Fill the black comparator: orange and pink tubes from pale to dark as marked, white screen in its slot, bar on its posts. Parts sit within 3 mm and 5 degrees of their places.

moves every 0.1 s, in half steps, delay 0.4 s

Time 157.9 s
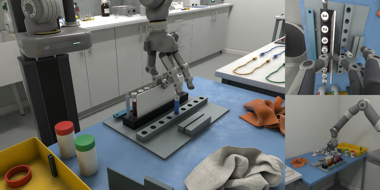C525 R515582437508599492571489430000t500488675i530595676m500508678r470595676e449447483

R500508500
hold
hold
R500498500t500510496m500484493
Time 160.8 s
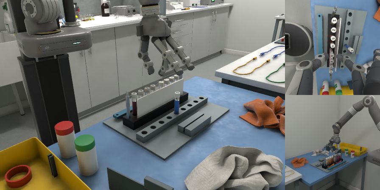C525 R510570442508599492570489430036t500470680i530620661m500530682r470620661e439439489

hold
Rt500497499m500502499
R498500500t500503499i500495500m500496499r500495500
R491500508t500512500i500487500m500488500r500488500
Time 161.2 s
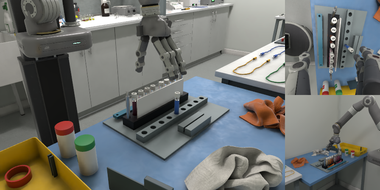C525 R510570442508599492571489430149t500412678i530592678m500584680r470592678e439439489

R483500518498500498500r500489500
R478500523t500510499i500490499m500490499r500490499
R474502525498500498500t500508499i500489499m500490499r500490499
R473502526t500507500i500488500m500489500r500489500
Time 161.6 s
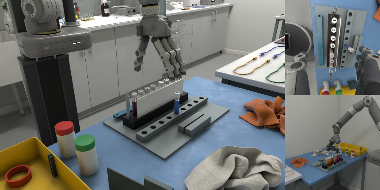C525 R510570442508599492571489430153t500407676i530591678m500590679r470590678e439439489

R471502528498500498500t500506500i500488500m500488500r500488500
R473500528t500507500i500487500m500488500r500488500
R473502528498500498500t500508500i500488500m500488500r500488500
R473506526t500508499i500488500m500488500r500488500
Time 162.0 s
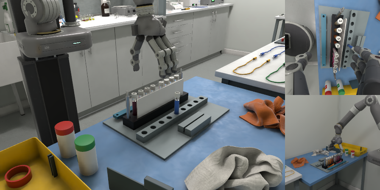C525 R505570446510599491570487430128t500422676i530573678m500573678r470573678e436437492

R474508525500500498500t500509499i500488500m500488500r500488500
R476514523498500498500t500510500i500488500m500488500r500488500
R478518523498502498500t500511500i500488500m500488500r500488500
R483526518498500498500t500511500i500488500m500488500r500488500
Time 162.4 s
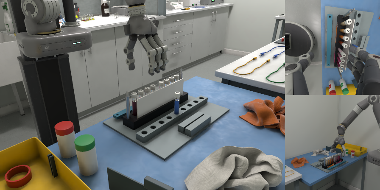C525 R499571452511599489570484430105t500430676i530557678m500559678r470559678e430434495

R488534511498500498500t500511500i500488500m500488500r500488500
R495538503500500498500t500512500i500488500m500488500r500488500
R502536500499500496500t500512500i500489500m500488500r500488500
R504536497497500496500t500512500i500495500m500495500r500495500
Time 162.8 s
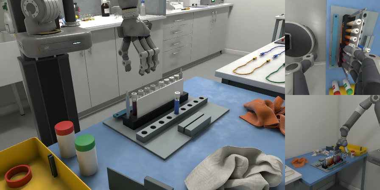C525 R494573457512598488570483431084t500439676i530545678m500546678r470546678e427432498

R505536495t500512500i500496500m500495500r500495500
R509536492498500498500t500512500
R510536488t500512500
R512534487498500498500t500502499i500498499m500498499r500498499
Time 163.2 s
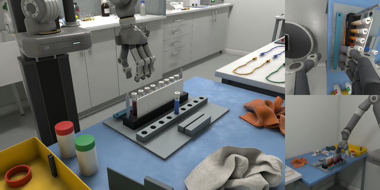C525 R493581459514598486569481431056t500452676i530530678m500531678r470531678e432434497

R513530485497500496500t500503500i500499500m500499500r500499500
R516526487497500496500t500503499m500499500r500499500
R512522487497500496500t500508498i500497499m500497499r500497499
R508516490t500501500i500501500m500501500r500501500
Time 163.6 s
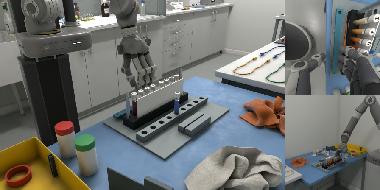C525 R494590457515598485569478431034t500468676i530525678m500525678r470525678e439438495

R507510493498500498500t500503500i500498500m500499500r500499500
R503506495t500500501i500502501m500502501r500502501
R502504500t500502500i500499500m500499500r500499500
Rt500500501i500501500m500501500r500501500
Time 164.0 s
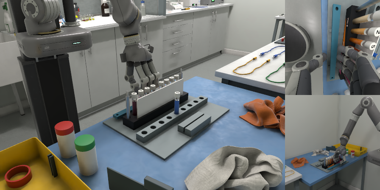C525 R497595455517597483569476431030t500471675i530524678m500524678r470524678e446442492

hold
hold
R504514497
R505528495
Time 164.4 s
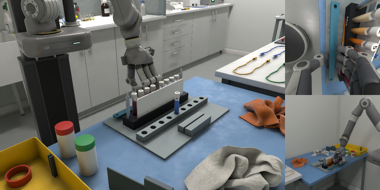C525 R498598453518597482568475431027t500474675i530523678m500524678r470524678e448444492

R505530495
R500522498
R489510508
R483504516502500500500
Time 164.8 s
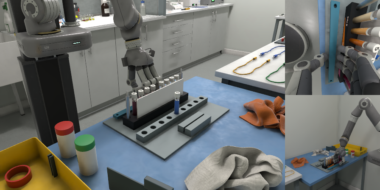C525 R499600453518597482568475432028t500473676i530524678m500524678r470524678e449444491

R490504510505500503500
R500508500507500507500t500505500i500496500
R505508495508500509500t500506500i500501500
R504506497508500509500t500506500i500501500
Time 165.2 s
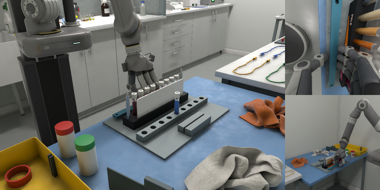C525 R498604454518597482568475431028t500474676i530524678m500524678r470524678e452447490

Rt500503499i500499500m500499500r500499500
Rt500507497i500494499m500495499r500495499
Rt500513494i500491498m500492498r500491498
Rt500515493i500491497m500491497r500491497
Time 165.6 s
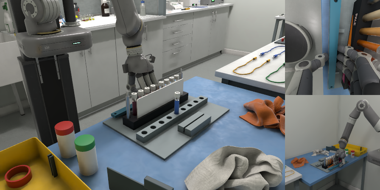C525 R498605454513598487569482430024t500477676i530524678m500524678r470525678e452448487

Rt500516493i500491497m500491497r500490497
Rt500515494
R500496500
R500482498
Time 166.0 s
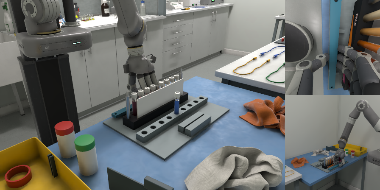C525 R498605454512599488570483430020t500480675i530522678m500523678r470523678e452449485

R500464498
R498438500
R500416500
R500404500
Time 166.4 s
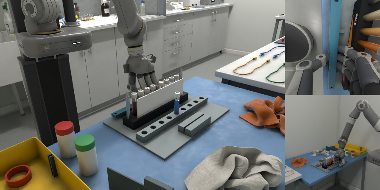C525 R498605454512599488570483430019t500480675i530522678m500522677r470522678e452449485

R502402498
R517410482
R536426464500502502500
R549460449
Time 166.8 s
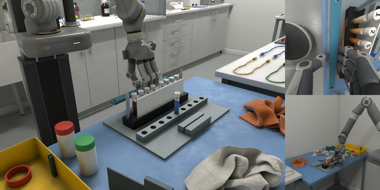C525 R498590454512599488570483430019t500480675i530522678m500522677r470522678e443441489

R553490447
R539508462
R522512477
R509510492500500498500
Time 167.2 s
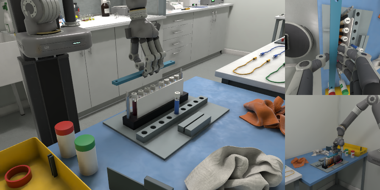C525 R503572449512599488569483430019t500480675i530522678m500522677r470522678e433435493

R502506498
hold
R498500500
R500500500
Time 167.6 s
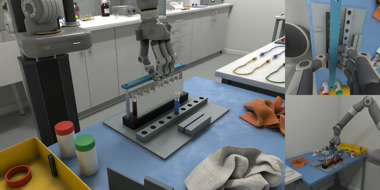C525 R510574441511599488569484429019t500480675i530522678m500522677r470522678e439439488

hold
hold
R500502500
R500504500500500502500
R500508500
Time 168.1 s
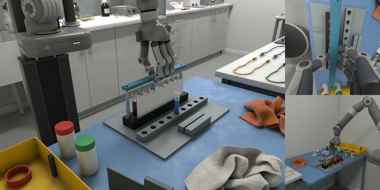C525 R510574441512599488569483429019t500480675i530522678m500522677r470522678e440440487

R500510500
R500512500
R500510500
R500510500
R498510500
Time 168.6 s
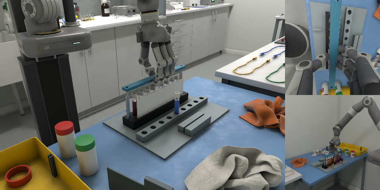C525 R510575441511599488569484429019t500480675i530522678m500522677r470522678e441440487

R498510500
R500510500
R500508500
hold
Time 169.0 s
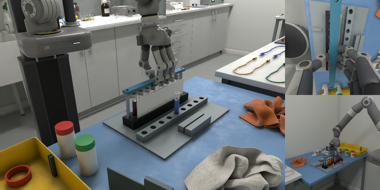C525 R510578441511599488569484429019t500480675i530522678m500522677r470522678e442441486

hold
Rt500514495m500492498
Rt500507498i500496499m500496499r500496499
R500498500t500500499i500501500m500501500r500501500
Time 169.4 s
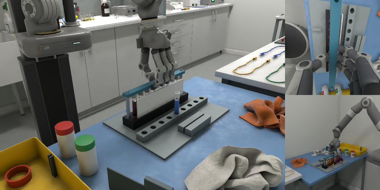C525 R510580441511599488569484429019t500480675i530522678m500522677r470522678e443442486

R500498500t500499500i500502500m500502500r500502500
R500496500t500498500i500503500m500503500r500503500
R500490500t500497500i500504500m500504500r500504500
R500480500i500501500m500501500r500501500
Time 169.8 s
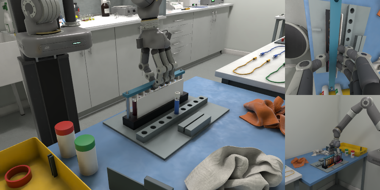C525 R510580441511599488569484429020t500479676i530522678m500522678r470523678e443442486

R500464500t500489500i500509500m500509500r500509500
R496446503t500481500i500517500m500517500r500517500
R486430513t500478500i500519500m500519500r500519500
R474422525r500512500
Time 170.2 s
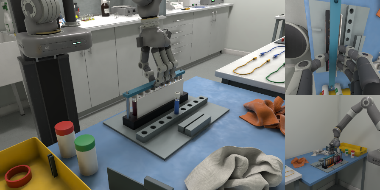C525 R510579441511599488569484429027t500476676i530526678m500526678r470526678e443442486

R464426536r500506500
R459440541
R464458536
R476472525
